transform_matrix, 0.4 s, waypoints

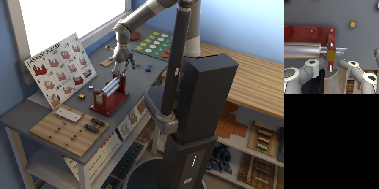R 386 211 1015, 5 -1 -100, 65 -76 4, 25, tips 0 -25 175, 30 99 175, 0 23 177, -30 95 176. Base. Camera -822 657 1870, 71 -35 -62, -38 -92 8
matrix: 0.760 0.648 0.054 0.386 0.649 -0.760 -0.013 0.211 0.033 0.045 -0.998 1.015; gripper: 0.025; thumb: 0.000 -0.025 0.175; index: 0.030 0.099 0.175; middle: 0.000 0.023 0.177; ring: -0.030 0.095 0.176
base: 0.000 0.000 0.000

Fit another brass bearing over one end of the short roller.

matrix: 0.760 0.648 0.053 0.386 0.650 -0.760 -0.013 0.212 0.032 0.044 -0.998 1.016; gripper: 0.028; thumb: 0.000 -0.028 0.175; middle: 0.000 0.022 0.177; ring: -0.030 0.094 0.176
